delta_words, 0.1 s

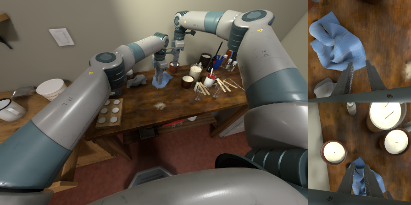R 152 405 702, 0 100 0, 5 0 -100, 25. L 31 470 585, 0 100 -1, 39 -1 -92, 34. Base. Head -14 50. Camera 672, 0 77 63, 100 0 0

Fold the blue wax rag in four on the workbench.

R left 1 L left 1 down 1 away 2 tipaway 1 B500500500 E500500
